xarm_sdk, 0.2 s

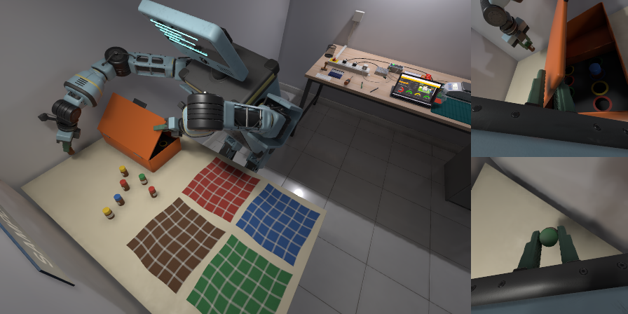R 685 -402 98, 35 -23 -91, -52 -85 2, 26. L 359 -138 197, 55 -76 -34, -66 -15 -74, 14. Base. Camera 638 592 831, -49 -45 -74, -72 69 6
right.set_servo_cartesian([685.2, -402.1, 98.0, 179.0, -25.0, -31.2])
right.set_gripper_position(199)
left.set_servo_cartesian([358.6, -137.9, 196.6, -114.6, -35.4, -129.1])
left.set_gripper_position(109)
base.move(0.0, 0.0, 0.0)

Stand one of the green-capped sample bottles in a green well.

right.set_servo_cartesian([675.8, -382.9, 135.0, 178.9, -24.8, -31.2])
right.set_gripper_position(167)
left.set_servo_cartesian([358.7, -137.8, 196.9, -114.7, -35.4, -129.1])
left.set_gripper_position(108)
base.move(0.0, 0.1, 0.0)
